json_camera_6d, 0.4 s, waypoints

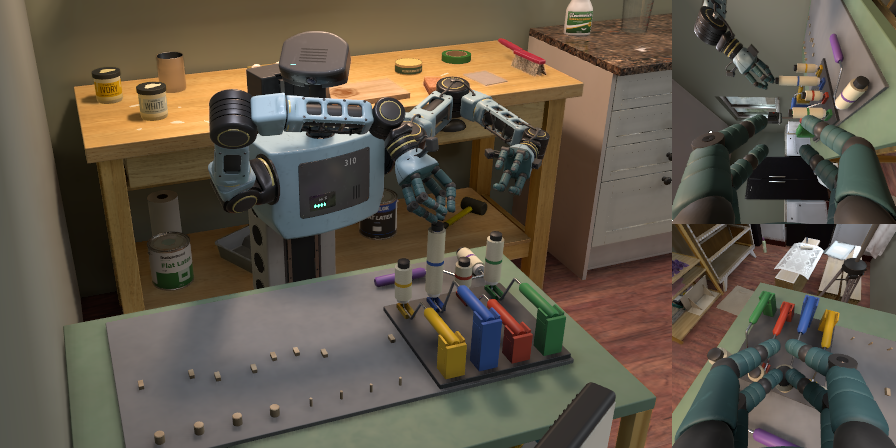R 205 -23 1584, 48 86 -20, -78 30 -55, 4, tips 19 -11 130, 19 9 130, -19 9 130, -19 -9 130. L 391 -107 1865, -48 42 -77, 0 88 48, 34, tips 18 26 131, 19 -25 130, -19 -25 131, -19 25 131. Base. Camera 950, -1 -89 -46
{"right": {"position": [0.205, -0.023, 1.584], "rotation": [0.411, -0.420, -0.809, -0.778, 0.301, -0.551], "gripper": 0.004, "thumb": [0.019, -0.011, 0.130], "index": [0.019, 0.009, 0.130], "middle": [-0.019, 0.009, 0.130], "ring": [-0.019, -0.009, 0.130]}, "left": {"position": [0.391, -0.107, 1.865], "rotation": [-0.878, -0.224, 0.423, 0.005, 0.880, 0.475], "gripper": 0.034, "thumb": [0.018, 0.026, 0.131], "index": [0.019, -0.025, 0.130], "middle": [-0.019, -0.025, 0.131], "ring": [-0.019, 0.025, 0.131]}, "base": [0.000, 0.000, 0.000]}

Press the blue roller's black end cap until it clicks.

{"right": {"position": [0.206, -0.016, 1.585], "rotation": [0.411, -0.420, -0.809, -0.778, 0.301, -0.551], "gripper": 0.012, "thumb": [0.019, -0.014, 0.131], "index": [0.019, 0.014, 0.131], "middle": [-0.019, 0.014, 0.131], "ring": [-0.019, -0.014, 0.131]}, "left": {"position": [0.391, -0.107, 1.864], "rotation": [-0.878, -0.224, 0.423, 0.005, 0.880, 0.476], "gripper": 0.035, "thumb": [0.018, 0.026, 0.131], "index": [0.019, -0.025, 0.130], "middle": [-0.019, -0.025, 0.131], "ring": [-0.019, 0.025, 0.131]}, "base": [0.000, 0.000, 0.000]}
